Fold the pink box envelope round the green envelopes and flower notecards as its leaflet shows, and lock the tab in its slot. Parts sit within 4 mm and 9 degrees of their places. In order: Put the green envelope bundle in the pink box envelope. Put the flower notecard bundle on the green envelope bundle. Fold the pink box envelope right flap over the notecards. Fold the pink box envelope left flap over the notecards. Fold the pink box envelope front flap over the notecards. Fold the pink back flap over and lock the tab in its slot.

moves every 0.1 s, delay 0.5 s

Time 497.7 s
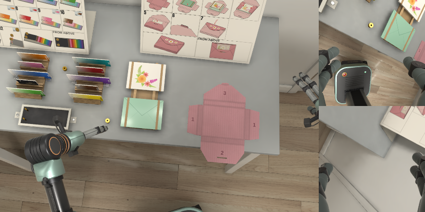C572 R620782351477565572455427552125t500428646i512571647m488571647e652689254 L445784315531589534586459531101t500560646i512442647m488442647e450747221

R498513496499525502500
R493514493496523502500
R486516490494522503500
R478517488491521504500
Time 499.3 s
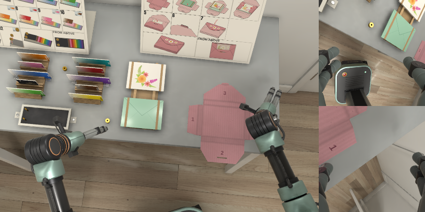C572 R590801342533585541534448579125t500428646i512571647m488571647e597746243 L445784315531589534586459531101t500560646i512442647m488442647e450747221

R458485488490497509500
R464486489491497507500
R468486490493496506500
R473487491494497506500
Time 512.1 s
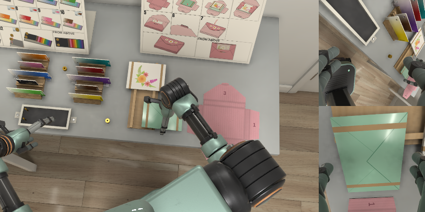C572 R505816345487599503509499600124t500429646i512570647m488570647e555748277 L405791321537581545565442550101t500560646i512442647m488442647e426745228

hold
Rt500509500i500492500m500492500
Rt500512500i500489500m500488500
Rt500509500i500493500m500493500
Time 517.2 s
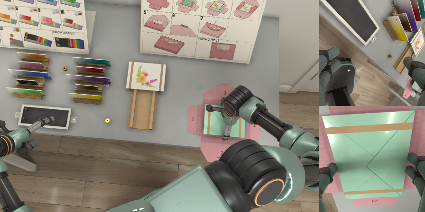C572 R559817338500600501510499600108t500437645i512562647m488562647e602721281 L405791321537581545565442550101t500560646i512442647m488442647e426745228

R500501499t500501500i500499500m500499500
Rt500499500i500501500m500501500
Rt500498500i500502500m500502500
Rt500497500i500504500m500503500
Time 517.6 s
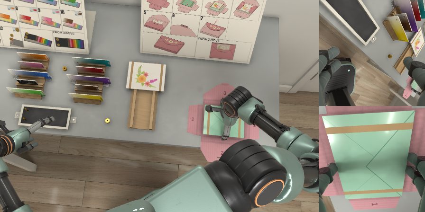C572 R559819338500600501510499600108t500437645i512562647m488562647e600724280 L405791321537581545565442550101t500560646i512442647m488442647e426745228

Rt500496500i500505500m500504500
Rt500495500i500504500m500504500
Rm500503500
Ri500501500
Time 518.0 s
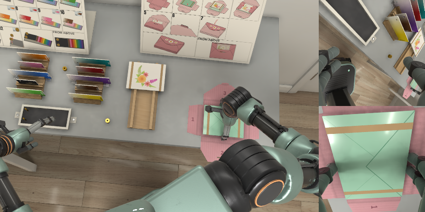C572 R559821339500600501510499600109t500436645i512562647m488563647e599725280 L405791321537581545565442550101t500560646i512442647m488442647e426745228

hold
hold
hold
R500493499
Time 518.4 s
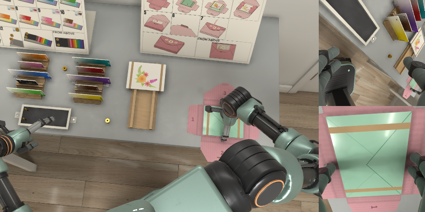C572 R559821339500600501510499600119t500431645i512568647m488567647e599725280 L405791321537581545565442550101t500560646i512442647m488442647e426745228

R500487499
R497478500
R493473503
R483475509
R472481516
R461488523
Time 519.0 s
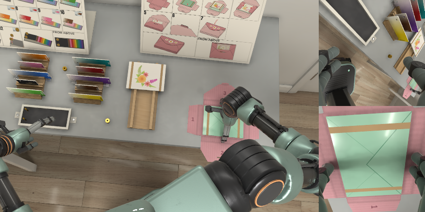C572 R559820339500600501510498600122t500430645i512569646m488569647e600724280 L405791321537581545565442550101t500560646i512442647m488442647e426745228

R453491528
R451494528
R450494529
R451494528
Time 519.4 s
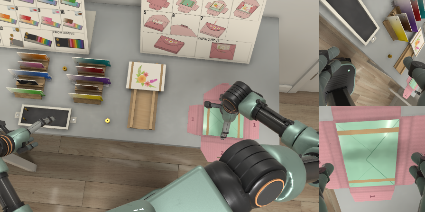C572 R556811340500600502510498600122t500430645i512569646m488569647e603719284 L406791321537581545565442550101t500560646i512442647m488442647e426745228

R450494529
R450494529
R452494528
R451493529 L500499499
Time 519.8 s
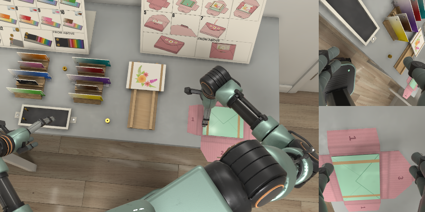C572 R539807351500600501510499600122t500430645i512569646m488569647e585735287 L405791321537581545565442550101t500560646i512442647m488442647e426745228

R452493528
R453494527
R458495525
R467495519
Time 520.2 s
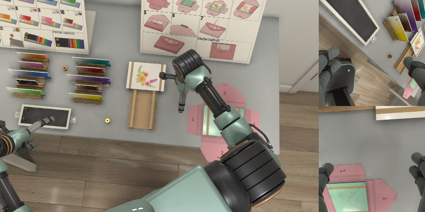C572 R519805363500600501510499600122t500430645i512569646m488569647e560744295 L405791321537581545565442550101t500560646i512442647m488442647e427745228

R478496513
R490497506
R498498501
hold
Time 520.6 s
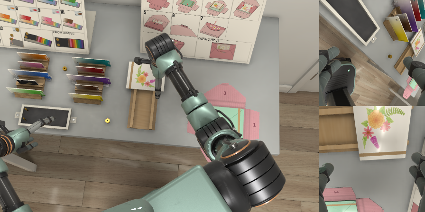C572 R499803375500600501510499600122t500430645i512569646m488569647e538742305 L405791321537581545565442550101t500560646i512442647m488442647e427745228

hold
hold
R500499499
R500502499
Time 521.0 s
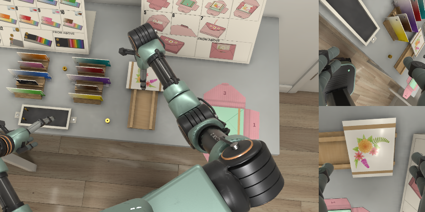C572 R488802382500600501510499600122t500430645i512569646m488569647e527737312 L405791321537581545565442550101t500560646i512442647m488442647e427745228

R500506499
R501514499
R501521498
R501526498500499500500
R500524499
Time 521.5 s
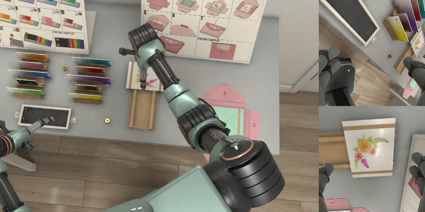C572 R488802382500600501510499600122t500430645i512569646m488569647e528737311 L405791321537581545565442550101t500560646i512442647m488442647e427745228

R500519499
R500515498501500500500
R501510499
R501507499
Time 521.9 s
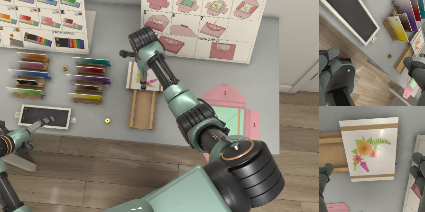C572 R489808382500600501510499600122t500430645i512569646m488569647e527737312 L405791321537581545565442550101t500560646i512442647m488442647e427745228

hold
R500501499
hold
Rt500510500i500491500m500492500
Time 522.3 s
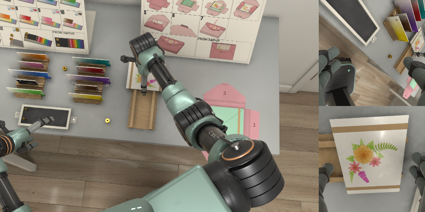C572 R488817382500600501509499600122t500430645i512569646m488569647e525736313 L405791321537581545565442550101t500560646i512442647m488442647e427745228

Rt500513500i500488500m500488500
Rt500503501i500499500m500499500
Rt500502501i500500501m500500501
hold
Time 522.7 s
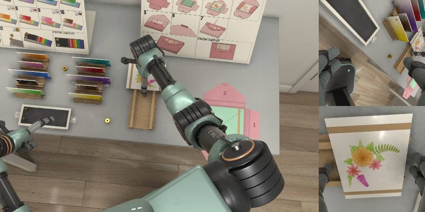C572 R489819382500600502509498600122t500430645i512569646m488569647e525735314 L405791321537581545565442550101t500560646i512442647m488442647e427745228

Rt500504501i500497501m500497501
hold
hold
Rt500502500i500498500m500498500
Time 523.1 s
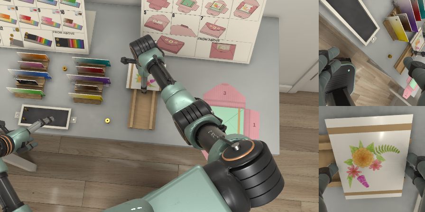C572 R488819382500600502509498600106t500438645i512561647m488561647e525735314 L405791321537581545565442550101t500560646i512442647m488442647e427745228

hold
hold
Rt500503500i500498500m500498500
Ri500497500
Rm500497500
hold
Rt500504500
hold
R501498499
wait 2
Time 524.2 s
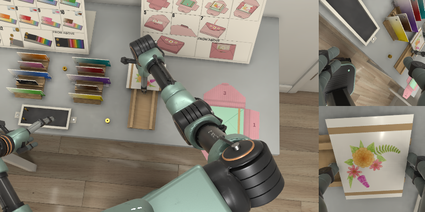C572 R488819382500600502509498600105t500439646i512561647m488561647e525735314 L405791321537581545565442550101t500560646i512442647m488442647e427745228

hold
R501497499
R501494499
R501489499
R501484498
R504480496
R509481493
R519486488
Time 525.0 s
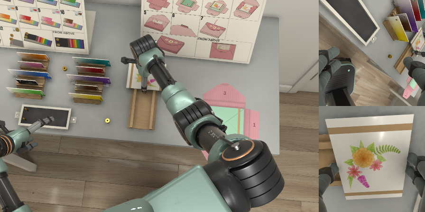C572 R489818382500600502509498600105t500439646i512561647m488561647e525735314 L405791321537581545565442550101t500560646i512442647m488442647e427745228

R529492482
R536497477
R540499476
R541501475
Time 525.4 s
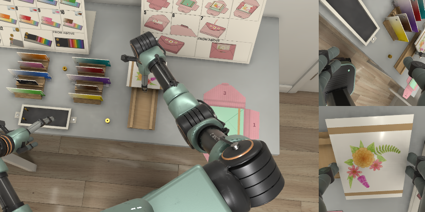C572 R490812381500600502509498600105t500439646i512561647m488561647e527737311 L405791321537581545565442550101t500560646i512442647m488442647e427745228

R541501475
R541501474
R540501475
R540501475
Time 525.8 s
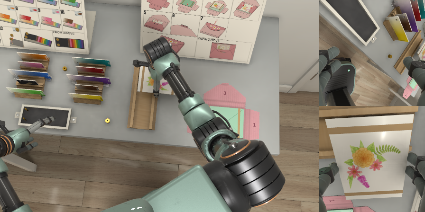C572 R502809374500600502509498600105t500439646i512561647m488561647e538742304 L405791321537581545565442550101t500560646i512442647m488442647e427745228

R541501475
R542501474
R541500474
R540500475
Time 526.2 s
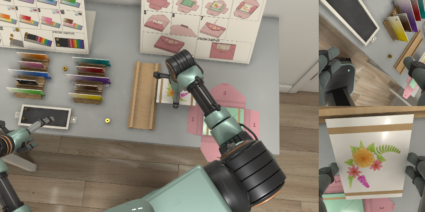C572 R518810363500600502509498600105t500439646i512561647m488561647e556745294 L405791321537581545565442550101t500560646i512442647m488442647e426745228

R541501475
R541502475
R538502476
R530506481500501500500
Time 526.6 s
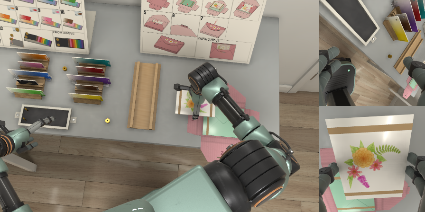C572 R535811353500600502509498600105t500439646i512561647m488561647e576740287 L405791321537581545565442550101t500560646i512442647m488442647e426745228

R521510486
R510511492
R504509496
hold
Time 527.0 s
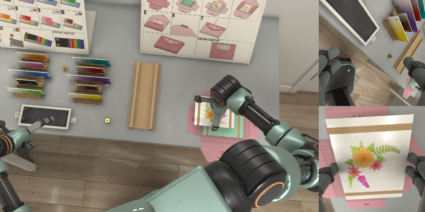C572 R552812343500600502509498600105t500439646i512561647m488561647e596727284 L405791321537581545565442550101t500560646i512442647m488442647e426745228

hold
hold
R500501498
R499504498
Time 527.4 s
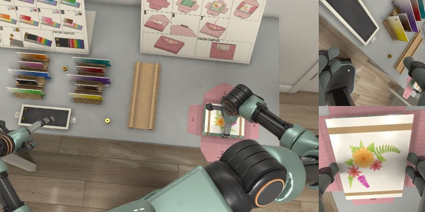C572 R559816339500600502510498599105t500439646i512561647m488561647e603720282 L405791321537581545565442550101t500560646i512442647m488442647e426745228

R499506498
R499507498
R499505499
R499503499
R500501499500499500500t500501500i500499500m500499500
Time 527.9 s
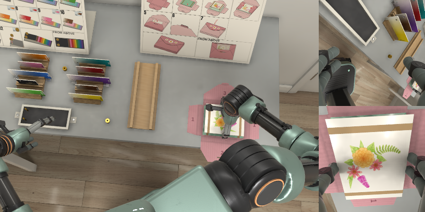C572 R559817339500600502510498599105t500439646i512561647m488561647e602722281 L405791322537581545565442550101t500560646i512442647m488442647e426745228

Rt500499500i500501500m500501500
Rt500498500i500502500m500502500
Rt500497500i500504500m500504500
Rt500496500i500505500m500505500
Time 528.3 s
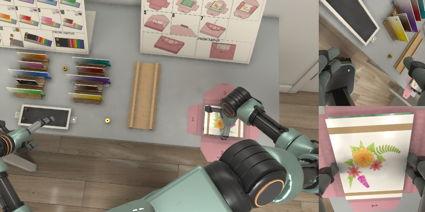C572 R559820338500600502510498599105t500439646i512561647m488561647e600724280 L405791321537581545565442550101t500560646i512442647m488442647e426745228

Rt500495500m500503500
hold
Rt500498500
hold
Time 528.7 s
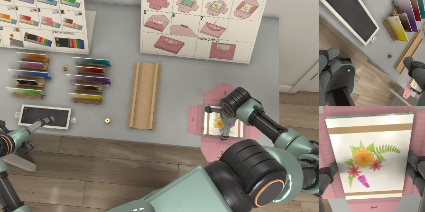C572 R559820338500600502509498600108t500438645i512563647m488563647e599725280 L405791321537581545565442550101t500560646i512442647m488442647e426745228

Rm500501500
hold
hold
R500494499
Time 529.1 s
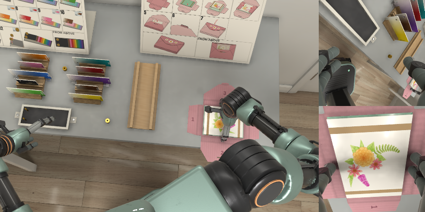C572 R559820338500600502509498600118t500432645i512568647m488567647e599725280 L405791321537581545565442550101t500560646i512442647m488442647e426745228

R500488499 L501500499
R499479499500501500500 L503500499500500499500
R497473499499502501500t500505500i500496500m500496500 L504501500
R492471500498504502500i500495500m500495500 L504501500501500498500
R486471500496507504500t500504500i500495500m500495500 L504500500
R480473500494511506500t500502500i500495500m500495500 L503501500501500498500
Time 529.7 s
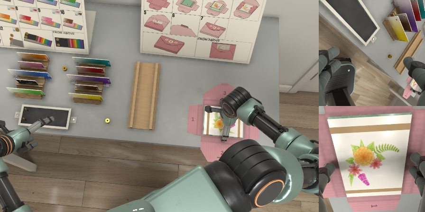C572 R559819338500600502509498600119t500432645i512568647m488568647e600724280 L405791321537581545565442550101t500560646i512442647m488442647e426745228

R476474501493514507500t500502500i500496500m500495500 L503500500
R474475501493515507500t500502500m500497500 L503501500500500498500
R474475501493515507500t500503500 L504501500
R474475501492516507500t500506502i500494501m500495501 L504501500501499498500
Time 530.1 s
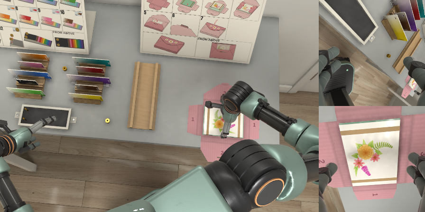C572 R557809339499600500513500599110t500436645i512563647m488564647e606716285 L407791322539580545563441550101t500560646i512442647m488442647e427745228

R473476501492516508500t500501500i500499500m500499500 L504501500
R473476501493515508500t500505501i500495501m500495501 L504501500501500498500
R474476501493515507500t500498499i500502499m500502499 L504500500
R476477500493514507500t500498499 L504500500500500498500
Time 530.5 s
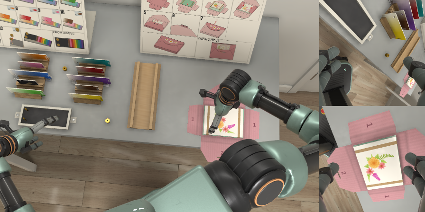C572 R547799339489599492531511594103t500439645i512559647m488559647e607711292 L409792322541579546562439550101t500560646i512442647m488442647e427745228

R477479500493513507500 L504500499
R482484500495510505500m500501500 L503500499
R488488499497507503500i500501500 L502500499
R494493498498504502500
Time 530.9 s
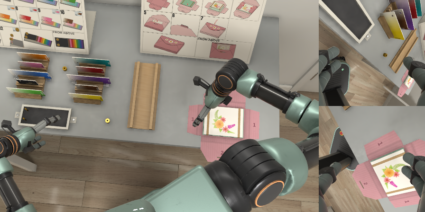C572 R536789340476596486549525583095t500443646i512556647m488556647e607709298 L410793323543578547560437549101t500560646i512442647m488442647e428745228

hold
hold
hold
hold
